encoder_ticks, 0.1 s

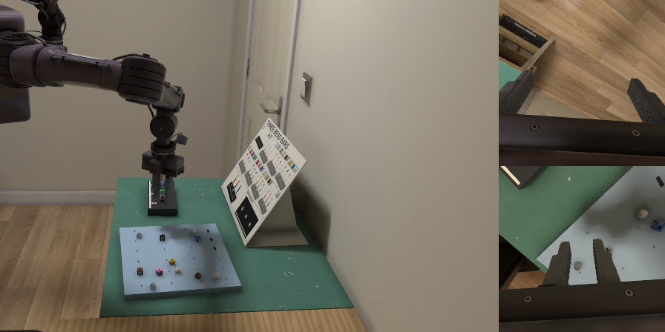R joints 92 57 -113 108 -69 -6 -68, 428 -262 123, 0 0 -100, 47 -88 0, 25. L joints 3 121 0 127 -72 26 130, 351 374 320, 0 0 -100, 0 100 0, 110. Torso joints 809. Base. Camera -267 -1477 764, 59 72 -36, 79 -61 8
3098,2695,762,3282,1261,1984,1275,25,2083,3426,2047,3495,1225,2348,3532,110,809,0,0,2048

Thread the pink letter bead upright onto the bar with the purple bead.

3084,2811,751,3319,1274,1955,1276,25,2082,3427,2047,3495,1225,2347,3533,110,809,0,0,2048
